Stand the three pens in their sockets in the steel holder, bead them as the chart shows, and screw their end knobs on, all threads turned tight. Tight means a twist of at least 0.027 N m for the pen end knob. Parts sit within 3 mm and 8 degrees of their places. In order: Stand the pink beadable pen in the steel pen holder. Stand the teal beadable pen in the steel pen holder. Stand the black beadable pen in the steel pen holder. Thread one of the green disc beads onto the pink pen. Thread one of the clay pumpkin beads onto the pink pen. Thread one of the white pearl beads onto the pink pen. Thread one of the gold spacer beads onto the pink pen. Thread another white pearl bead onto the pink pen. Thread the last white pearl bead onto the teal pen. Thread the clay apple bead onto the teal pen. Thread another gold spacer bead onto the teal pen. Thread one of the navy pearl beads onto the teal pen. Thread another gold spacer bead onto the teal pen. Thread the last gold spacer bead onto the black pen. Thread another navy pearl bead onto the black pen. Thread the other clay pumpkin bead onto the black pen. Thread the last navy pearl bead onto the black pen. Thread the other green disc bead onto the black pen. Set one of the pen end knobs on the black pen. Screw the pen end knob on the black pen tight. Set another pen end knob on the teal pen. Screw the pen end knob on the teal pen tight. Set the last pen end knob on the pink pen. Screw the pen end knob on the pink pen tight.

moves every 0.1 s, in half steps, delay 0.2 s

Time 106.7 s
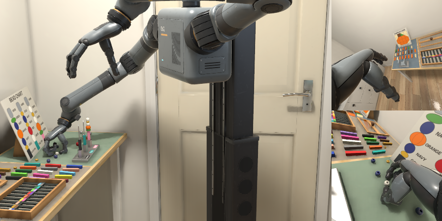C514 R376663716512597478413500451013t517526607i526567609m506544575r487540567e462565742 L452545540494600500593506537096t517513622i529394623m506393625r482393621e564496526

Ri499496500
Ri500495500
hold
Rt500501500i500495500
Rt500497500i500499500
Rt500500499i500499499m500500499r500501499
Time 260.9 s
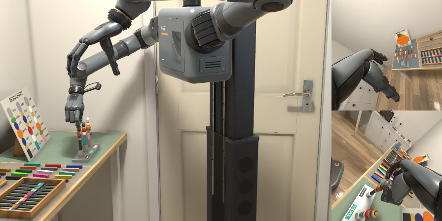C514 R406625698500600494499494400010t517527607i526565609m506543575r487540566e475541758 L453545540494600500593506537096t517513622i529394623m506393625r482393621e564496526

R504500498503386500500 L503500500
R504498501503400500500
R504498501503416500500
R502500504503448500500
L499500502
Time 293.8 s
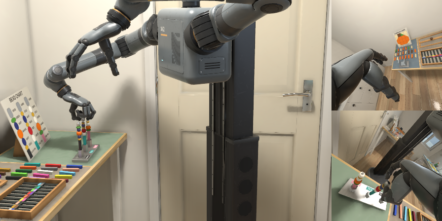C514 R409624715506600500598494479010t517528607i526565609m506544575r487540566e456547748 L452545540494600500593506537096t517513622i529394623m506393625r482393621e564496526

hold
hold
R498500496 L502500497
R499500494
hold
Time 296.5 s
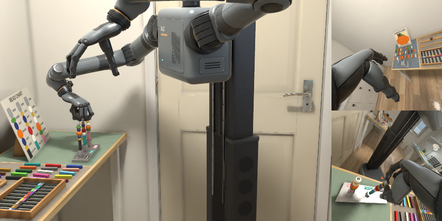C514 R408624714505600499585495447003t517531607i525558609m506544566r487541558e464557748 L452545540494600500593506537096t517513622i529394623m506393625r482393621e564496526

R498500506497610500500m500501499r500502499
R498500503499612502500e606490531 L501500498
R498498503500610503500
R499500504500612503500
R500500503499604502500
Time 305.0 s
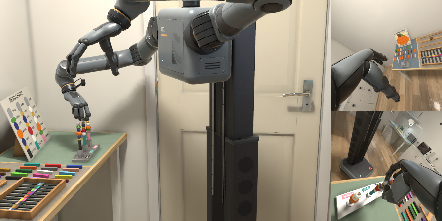C514 R408624714504600497549495413003t517532607i525558609m506544565r487542557e474557752 L452545540494600500593506537096t517513622i529394623m506393625r482393621e564496526

R499502502499610502500 L500500497
R499502504500608503500
R502500504500600503500 L501500498
R502500501500590503500
R501500498500586503500e576560453
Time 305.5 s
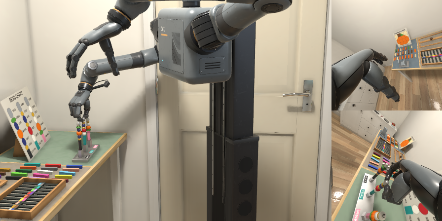C514 R407624716499600495448495415003t517532607i525558609m506545563r486542557e502556758 L452545540494600500593506537096t517513622i529394623m506393625r482393621e564496526

R500498497499586504500
R498498496499588504500
R501498496500596503500
R502498497500606500500
R504500495500610500500e487582369
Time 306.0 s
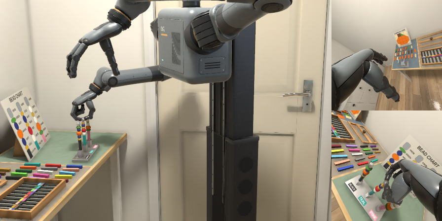C514 R407624717494600497402493482003t517532607i525558609m506545563r486542557e521573742 L452545540494600500593506537096t517513622i529394623m506393625r482393621e565496526

R503500492501612498500e457552422
R504500495501610498500e429534464
R502500497503608500500e412530469
R502500497503596500500e412526463
R501498496501578498500t501505498i500496498 L499500502
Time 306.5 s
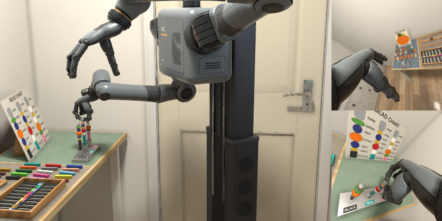C514 R408624717494600502427494568003t517532607i525558609m506545563r486542556e515592715 L453545540494600500593506537096t517513622i529394623m506393625r482393621e565496527

R501498496501546498500t501502499i500498499
R499498494501516498500t500499500i500501500
hold
Rt500498500i500502500
R500500500t500497500i500502500
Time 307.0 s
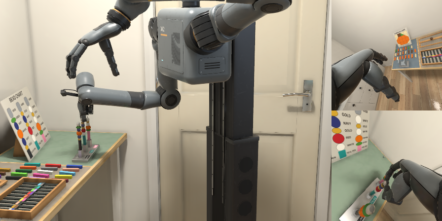C514 R409624716496600506488493599004t516531607i525559609m506545563r486542556e501597706 L452545540494600500593506537096t517513622i529394623m506393625r482393621e564496526

Rt500495501i500506499m500500501r500500501
Rt501497500m500499505r500499505
Rt501499500i500504500m500500506r500497506
Rm500500506r500498507
R500500500500496500500t500501500m500500506r500499505
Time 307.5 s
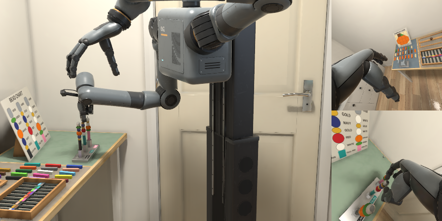C514 R409624716497600507488493599011t516527608i526564608m506544565r487542558e501597706 L452545540494600500593506537096t517513622i529394623m506393625r482393621e564496526

R499500502500460500500m500500505r500500504e532488543 L500500500
R498500503500418500500m500500504
R498498506500394500500m500500502e581448608
R496498505500386500500
R496498502499384502500e559408619 L500498503
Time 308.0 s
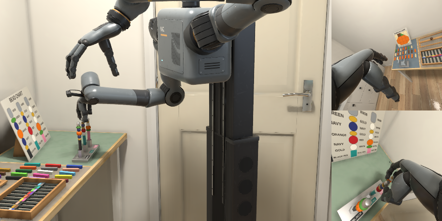C514 R408624716495600506458493590011t517527608i526565609m506544574r487540566e508594715 L452545540494600500593505537096t517513622i529394623m506393625r482393621e564496526

R495498496499384502500 L498500499
R495498493499392502500
R495498496497400500500e469364613
R497496498497416500500 L500500500
R498496499497436500500e450400557
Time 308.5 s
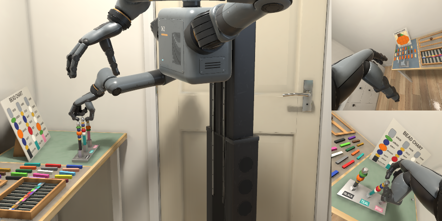C514 R407624716493600500400493506011t517527608i526565609m506544575r487540566e519569747 L452545540494600500593506537096t517513622i529394623m506393625r482393621e564496526

R498498499497452500500e457430532
R500500497499456502500e446426526
R500500497500456500500e427406524
R500500500498456499500e422406515
R500500500498456499500e446454503
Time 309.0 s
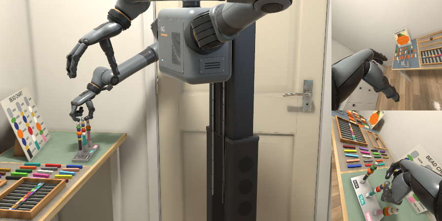C514 R407624716494600496415493448011t517527608i526565609m506544575r487540566e505542763 L452545540494600500593506537096t517513622i529394623m506393625r482393621e565496526

R498498499500456500500e482520496 L499500502
R501498496500452500500
R504498495498452499500 L502498501
R502498497500446497500
R502500497501420498500
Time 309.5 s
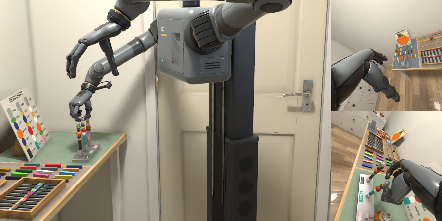C514 R406624716496600495441493420011t517527608i526565609m506544575r487540566e494535764 L452545540494600500593506537096t517513622i529394623m506393625r482393621e564496526

R501502496500396500500
R501500493500386497500 L498502499
R502498494501382498500
R502498497501382498500e404516457
R506500499501384498500
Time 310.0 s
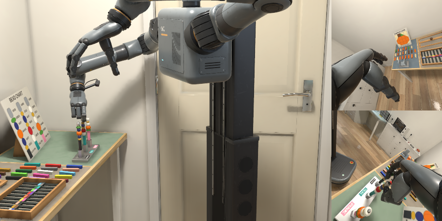C514 R408624714502600494522494403011t517527608i526565609m506544575r487540566e478547758 L452545540494600500593506537096t517513622i529394623m506393625r482393621e564496526

R506498502503388500500
R505500504503404500500e447492470 L500498500
R502500504503444500500
R500500503
hold
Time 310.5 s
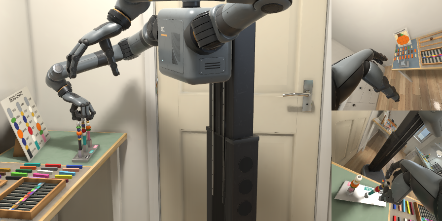C514 R409624714506600499595494471011t517527608i526565609m506544575r487540566e458549748 L452545540494600500593506537096t517513622i529394623m506393625r482393621e564496526

hold
hold
hold
R498502496
R496502492502500501500t501502500i500497500 L501500498
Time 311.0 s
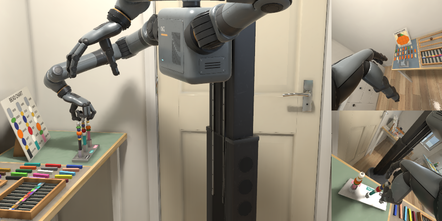C514 R409624714506600500597494478011t517527608i526565609m506544575r487540566e457549747 L452545540494600500593506537096t517513622i529394623m506393625r482393621e564496526

R498502493t500505500i499495500
Rt500504500
Rt500503500i500495500
Ri499495500
Rt500497500i500499500
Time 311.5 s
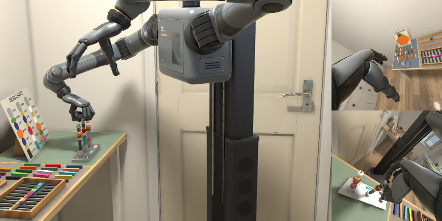C514 R408624713506600501597495478005t517531608i525561609m506544575r487540566e456549747 L452545540494600500593506537096t517513622i529394623m506393625r482393621e564496526

Rt501500499i500498499m500500499
Rt501503497i500497497m500500497r500500497
Rt501505498
Rt500506498i499495498m500500497r500500497e504512498
Rm500500497r500500497e512532494
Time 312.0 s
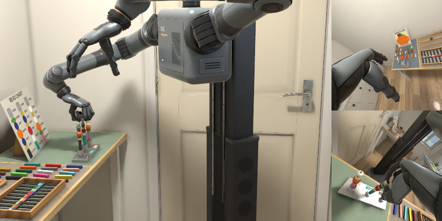C514 R408624713506600501597495478005t517530608i525559609m506544574r487540566e456549747 L452545540494600500593506537096t517513622i529394623m506393625r482393621e564496526

Rm500500497r500500497e517542491
Ri500495498m500500497r500500497e517544488
R500500503500520500500m500500497r500500497 L499500502
R498500503500550500500m500500497
R496500505500576500500
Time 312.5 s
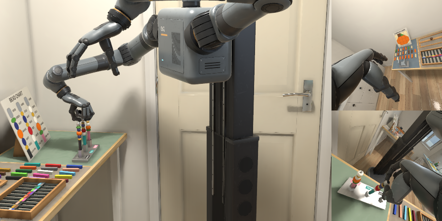C514 R408624713506600501597494478003t517532607i525558609m506544569r487540561e460557745 L452545540494600500593506537096t517513622i529394623m506393625r482393621e564496526

R498500506500596500500m500500497r500501498
R498500506500608500500
R498498506499610502500
R498498506499610502500m500501499r500501499
R498500506499610502500e606494528
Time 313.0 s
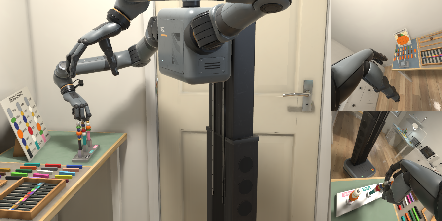C514 R407625714505600497555495417003t516532607i525558609m506544564r487541558e472558751 L452545540494600500593506537096t517513622i529394623m506393625r482393621e564496526

R498500503499610502500 L502500497
R500500503499610502500 L501500498
R502500504500604503500e598498499
R502498501500596503500e588516483
R501498498500590503500e581550459
